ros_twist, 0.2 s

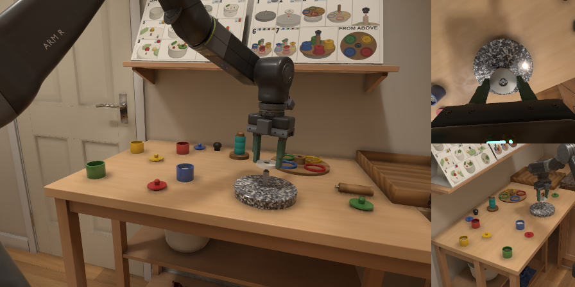R 686 -141 959, 0 0 -100, 0 -100 0, 55. Base. Camera 100 -427 1168, 76 60 -25, 62 -78 3

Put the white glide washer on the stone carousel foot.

twist: {linear: {x: -0.002, y: -0.003, z: -0.090}, angular: {x: 0.00, y: 0.00, z: 0.00}}
gripper: {position: 0.043}
cmd_vel: {linear: {x: 0.000, y: 0.000}, angular: {z: 0.00}}
